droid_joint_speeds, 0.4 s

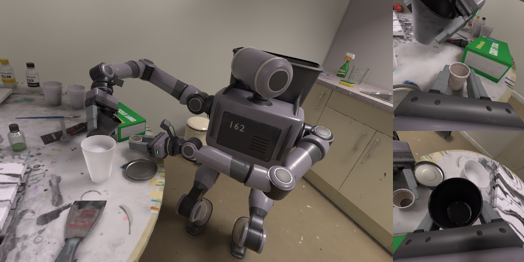R joints 6 105 1 98 -39 55 -92, 466 -405 855, 57 55 -62, 80 -19 56, 71. L joints 76 -17 -83 72 -118 20 12, 374 -344 786, 11 -97 -23, -99 -11 1, 39. Torso joints 91. Camera 918 54 1218, -84 -28 -47, -40 90 16

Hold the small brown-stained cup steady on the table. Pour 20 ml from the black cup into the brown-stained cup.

[-0.03, 0.01, 0.12, 0.11, -0.18, 0.16, -0.46, 0.25, 0.00, 0.00, 0.00, 0.00, 0.00, 0.00, 0.00, 0.60, 0.000]
